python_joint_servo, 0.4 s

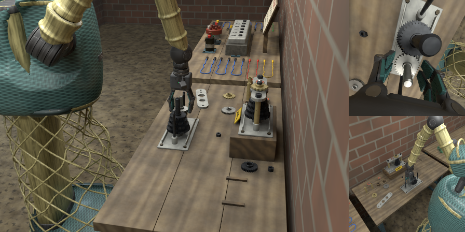R joints 143 2 13 129 -30 -18 -44, 556 -132 108, -1 1 -100, -99 13 2, 66. Torso joints 648. Base. Camera 663 -1577 784, -8 89 -44, 100 8 -3
arm.servo_j([2.489, 0.035, 0.225, 2.247, -0.524, -0.313, -0.773])
arm.gripper.move(0.066)
torso.move(0.648)
base.move(0.000, 0.000, 0.000)

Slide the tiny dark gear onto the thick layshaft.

arm.servo_j([2.518, 0.050, 0.234, 2.251, -0.520, -0.343, -0.778])
